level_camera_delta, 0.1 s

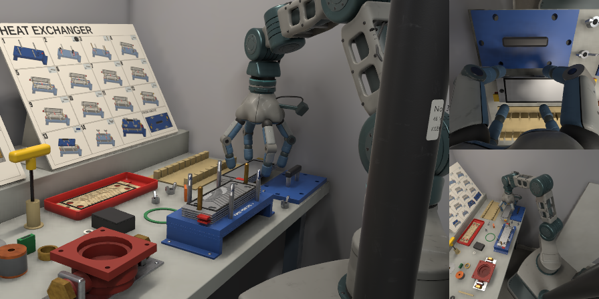R 90 324 1122, 0 100 0, -96 0 -27, 99, tips 0 -59 158, 59 0 157, 0 60 157, -59 0 157. Base. Camera 369, 1 26 97, 100 -5 0

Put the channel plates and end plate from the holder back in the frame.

R500515500500500500499t500500500i500500500m500500500r500500500 B500500500
